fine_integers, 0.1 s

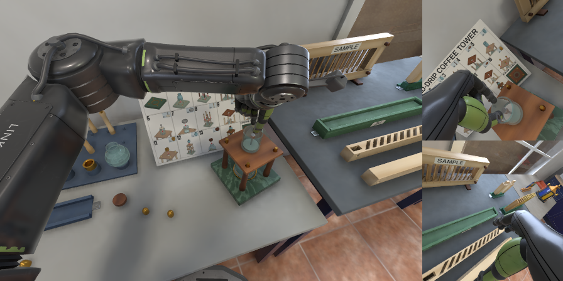R 521 -523 1091, -1 0 -100, 76 -64 0, 96, tips 15 -12 123, 21 106 124, 4 106 125, -13 107 122, -28 104 102. L 457 -104 956, -2 -1 -100, -99 -10 2, 7, tips 15 -32 124, 15 -62 126, 6 -45 65, -10 -42 59, -22 -41 54. Base. Camera 101 -2 1300, 66 2 -75, 2 -100 0
52134,-52296,109095,28481,13236,-119,9600,1497,-1205,12306,2109,10566,12423,396,10634,12532,-1253,10670,12162,-2814,10437,10222,45748,-10410,95609,23185,-20947,-165,708,1506,-3166,12432,1549,-6243,12570,649,-4506,6542,-1043,-4181,5890,-2205,-4056,5354,0,0,0

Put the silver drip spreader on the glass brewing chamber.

52135,-52301,109092,28482,13236,-120,9600,1492,-1200,12307,2113,10562,12425,393,10631,12533,-1256,10666,12164,-2816,10434,10224,45731,-10427,96006,23185,-20945,-178,636,1514,-3137,12437,1550,-6320,12563,649,-4406,6942,-943,-3881,6290,-2184,-3995,5608,-18,-6,2
